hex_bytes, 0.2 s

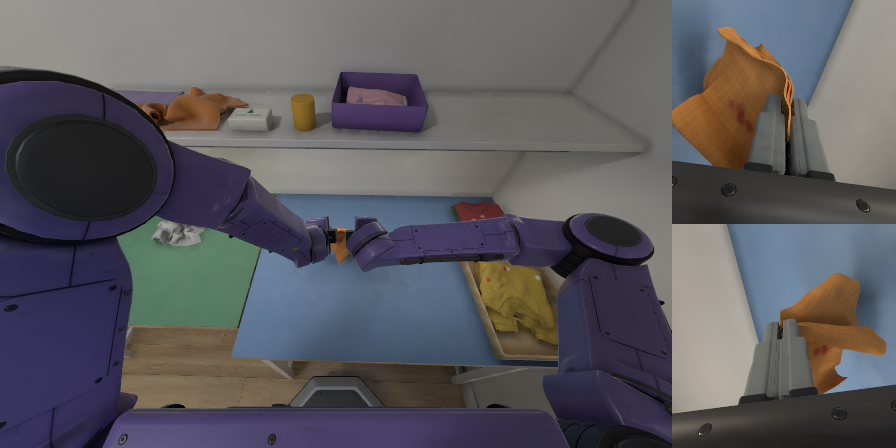R 72 486 379, 3 70 71, 0 72 -70, 2. L -28 513 402, 15 69 71, -6 -71 70, 8. Base. Head 0 50. Camera 660, 0 77 64, 100 0 0

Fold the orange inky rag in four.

8098188198067DE87FF4380481880D81B82187DEB0800800800800800
